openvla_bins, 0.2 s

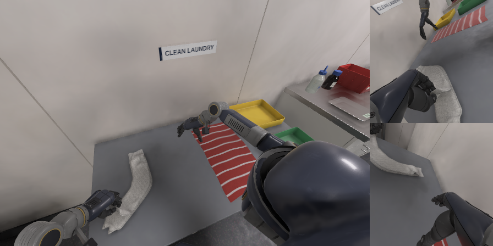R 27 75 775, 0 71 70, -95 -22 23, 96, tips 15 -12 123, 21 106 124, 4 106 125, -12 107 122, -28 104 102. L -268 325 569, 6 63 77, -41 72 -56, 2, tips 15 -41 122, 21 -59 125, 4 -57 124, -12 -54 122, -28 -56 109. Base. Head -32 44. Camera 704, 0 -71 -70

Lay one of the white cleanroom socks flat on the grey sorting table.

128 128 128 128 128 128 254 128 128 128 128 128 128 128 128 128 128 128 128 128 128 128 141 101 132 125 113 115 0 128 128 128 128 128 128 128 128 128 128 128 128 128 128 128 128 128 128 128 128
